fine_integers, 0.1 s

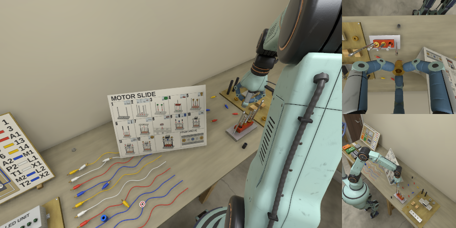R 281 -363 222, -1 1 -100, 51 86 1, 20, tips 0 -19 131, 15 9 132, -15 9 131. Base. Camera 38 166 697, 56 -37 -74, -55 -84 0
28077,-36283,22195,-8240,-30194,-162,2029,0,-1919,13128,1503,888,13157,-1538,895,13119,0,0,0

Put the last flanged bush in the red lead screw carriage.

27021,-39550,19995,-8231,-30200,-10,586,0,-1361,12777,628,389,12582,-742,400,12623,-1,2,0
